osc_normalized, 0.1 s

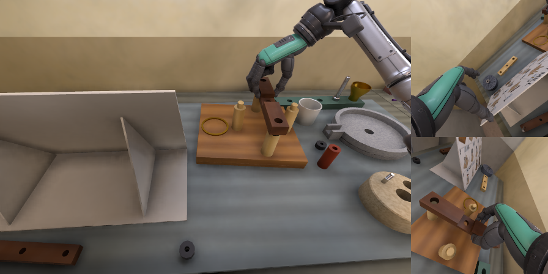R 624 -198 135, -5 0 -100, 9 100 0, 30, tips 16 24 124, 24 69 126, 7 69 125, -10 43 56, -22 42 51. L 442 350 346, 0 0 -100, -99 17 0, 96, tips 15 12 123, 24 -105 124, 6 -106 125, -10 -40 66, -21 -39 60. Base. Head -4 29. Camera 203 -6 385, 72 -6 -70, -7 -100 2

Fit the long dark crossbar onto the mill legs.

[-0.001, 0.001, -0.012, 0.000, 0.000, 0.000, 0.68, 0.000, 0.000, 0.000, 0.000, 0.000, 0.000, 0.000, 0.000, 0.000, 0.000, 0.000, 0.000, 0.000, 0.000, 0.000, 0.000, 0.000, 0.000, 0.000, 0.000, 0.000, -1.00, 0.000, 0.000, 0.000, 0.000, 0.000, 0.000, 0.000, 0.000, 0.000, 0.000, 0.000, 0.000, 0.000, 0.000, 0.000, 0.000, 0.000, 0.000, 0.000, 0.000]
